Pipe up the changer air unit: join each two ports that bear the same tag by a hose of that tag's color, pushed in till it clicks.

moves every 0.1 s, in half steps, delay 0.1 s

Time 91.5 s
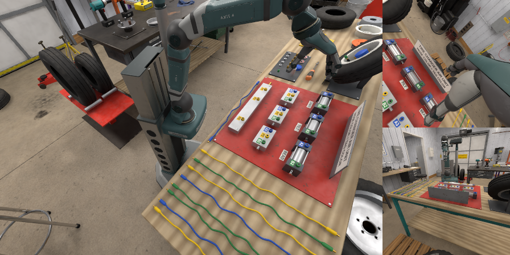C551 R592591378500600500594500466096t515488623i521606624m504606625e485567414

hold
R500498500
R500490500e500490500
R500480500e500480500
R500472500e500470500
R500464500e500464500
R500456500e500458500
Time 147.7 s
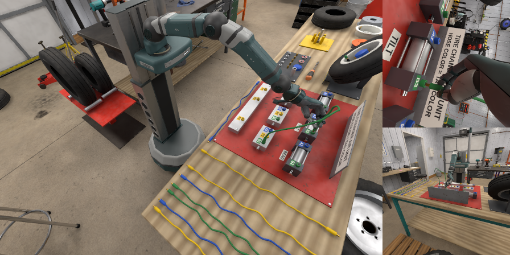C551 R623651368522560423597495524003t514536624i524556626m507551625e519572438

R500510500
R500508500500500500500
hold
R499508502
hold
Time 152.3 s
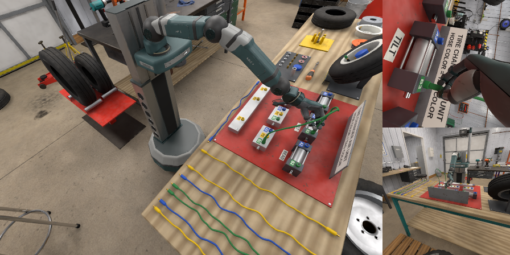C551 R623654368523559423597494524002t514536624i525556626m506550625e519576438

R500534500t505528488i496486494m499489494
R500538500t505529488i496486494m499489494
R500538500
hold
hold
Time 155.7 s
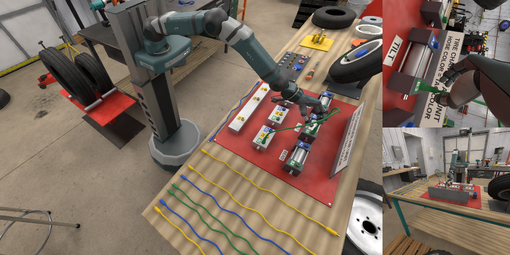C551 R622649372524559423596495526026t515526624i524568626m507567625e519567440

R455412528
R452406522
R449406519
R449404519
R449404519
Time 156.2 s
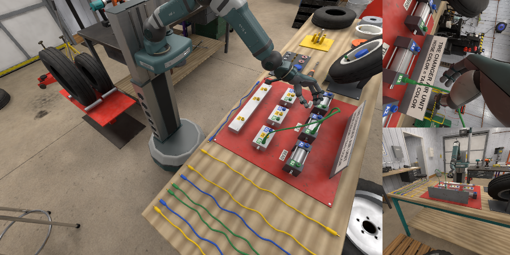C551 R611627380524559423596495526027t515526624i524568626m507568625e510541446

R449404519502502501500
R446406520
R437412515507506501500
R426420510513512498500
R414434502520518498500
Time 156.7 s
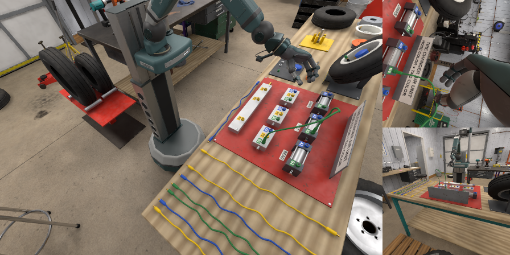C551 R596603386523561424597494524027t515526624i524568626m507568625e494521454

R405448495527524497500
R398468486531530495500
R394484480535534493500
R393500477536538492500
R395514475536540492500t500501500i500499500
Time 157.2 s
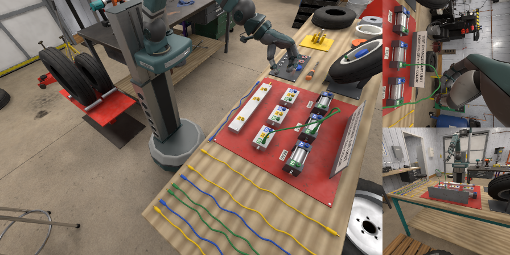C551 R571592385511576436599486500027t515526624i524568626m507568625e476509461

R397530475535540493500t500505499i500497499m500498500
R402546476532540493500t500501500i500499500m500501500
R413562478528536492500t500506499i500497499m500498499
R422576480524534494500t500499500i500501500m500500501
R431584483521530494500
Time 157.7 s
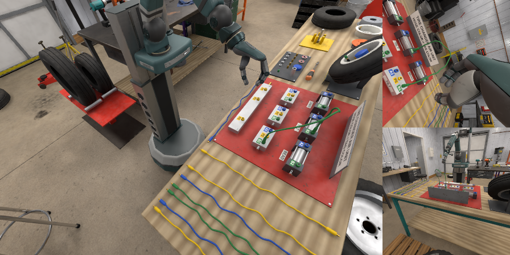C551 R546602382499592460591484462023t515529624i524566625m507567625e467507462

R436588485518528494500t500497501m500500501
R438590483518528494500
R438590483518528494500
R438590486518530494500
R438590486516530493500
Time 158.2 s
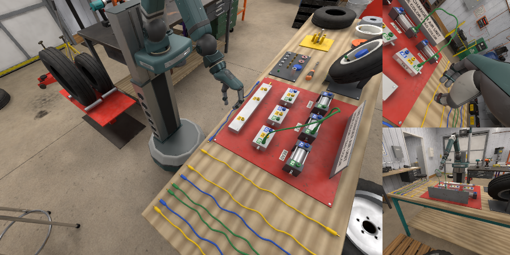C551 R529625379496597478576489436024t515527625i524567625m507567626e471511452

R438590486516530493500
R438590486515530495500
R442584487514528493500
R448574490511526494500
R460556492508520497500
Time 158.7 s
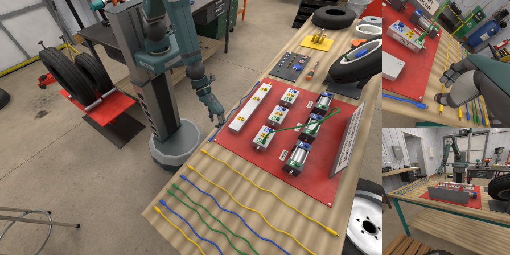C551 R514649376499600494556495417024t515527625i524567625m507567626e474520437

R471538494507512498500
R484518497503506500500
hold
hold
R500500500500500500500
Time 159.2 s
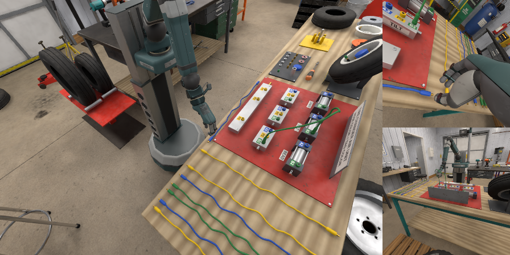C551 R508658375501600499547498412024t515527625i524567625m507567626e474525431

R500504500
R504522498500498503500
R508544497499494504500
R511558496499492504500
R510564498499492504500
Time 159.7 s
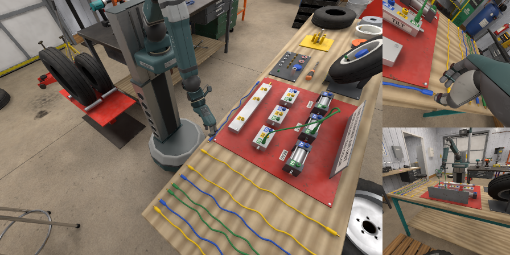C551 R508662375499600499548499412024t515527625i524567625m507567626e476528428

R504554501500496503500
R499538504
R493520508
R489506509
R487502510500502500500
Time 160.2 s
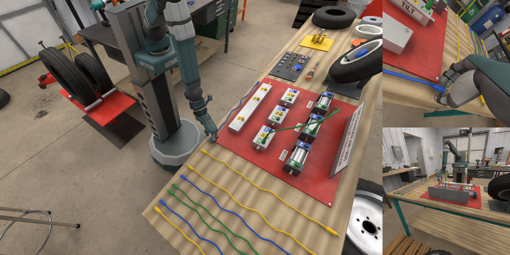C551 R509674375497600499551500414024t515527625i524567625m507567626e480537421

R488500508
R492500506
R495502503m499500500
R499504502
R501508498
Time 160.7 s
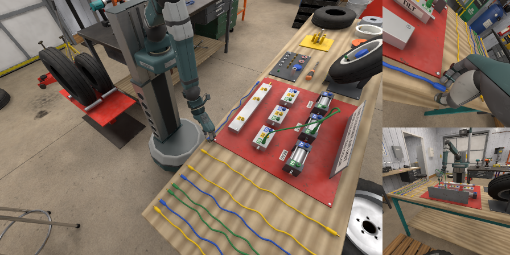C551 R507674377497600498550500414024t515527625i524567625m507567626e479537421

R501510498
R501508498
R501504498
Ri500500501m501500500
R500502500
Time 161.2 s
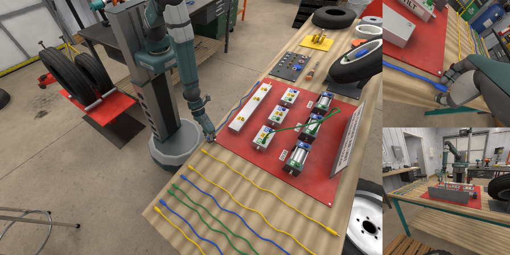C551 R507676377497600498550500414024t515527625i524566625m506566625e480538421

Rt500506500i500497501m501495500
Ri500495500m500495500
Rt500506500i500494500m500494500
Rt500505500i500493500m500494500
Rt500505500i500494500m500494500
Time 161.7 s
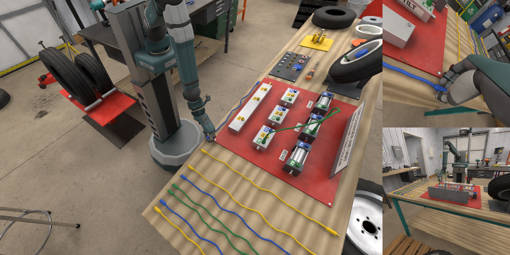C551 R507676377497600498550500414014t515532625i524562626m507562626e480538421

Rt500500499i500493499m500500499
Ri500493499
Rt500504499i500498499m499497499
Rt501511498i499497499m499493499
Rt502517496i499495498m499491498
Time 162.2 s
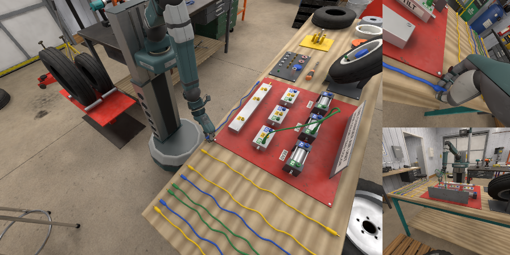C551 R507676377497600498550500414011t515532624i524555626m507560625e480538421

Rt502520494i498493497m500491496
Rt502518494i498492497
Rm499491496
Rm499491496
hold
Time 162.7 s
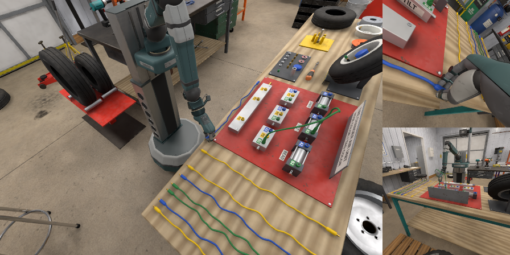C551 R507676377497600498550500414007t515535625i524556625m507559626e480538421

hold
R500488500
R497472500
R496452499499498502500
R489438498497496503500
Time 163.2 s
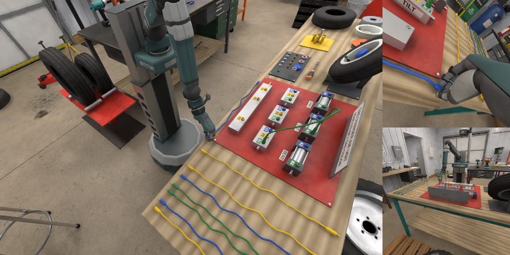C551 R507673377497600499550500414007t516535625i524556626m507558626e479536422

R472422492491492508500
R457414489485486511500
R448410490483484517500
R445412487483484517500
R444412486482484518500
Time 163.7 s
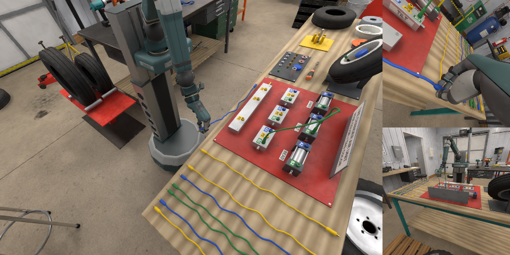C551 R498653375490599488558496419007t516535625i524557626m507558626e470521434

R444412486483484520500
R444412486482484521500
R442414487482484521500
R442414487483486523500
R441412486483486523500
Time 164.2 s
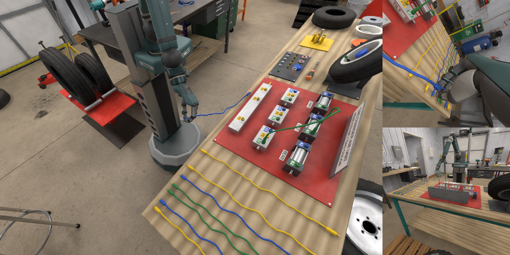C551 R484630371476592469570495429007t516535625i524557626m507558626e458508452

R442412485485488524500t500517494m499491496
R442414485485488524500
R442414485483488525500
R441414486483488525500
R441414486485490527500
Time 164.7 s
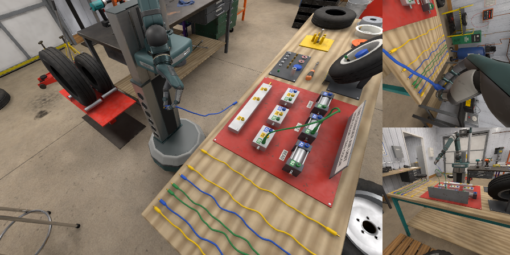C551 R469606367462579453579501438007t516535625i524557626m506558626e450503471

R442416485487490528500
R446422486488490526500
R451430487488492524500
R461446490492496519500
R473464495495498512500
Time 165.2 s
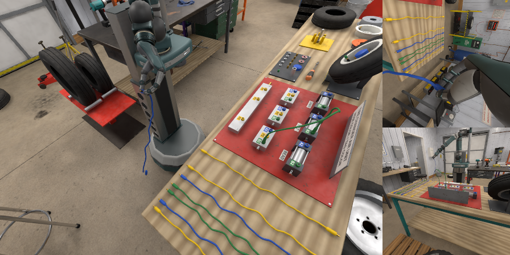C551 R455584363450562440583513445007t516535625i524557626m506558626e447502484

R484482497498500506500
hold
hold
hold
hold
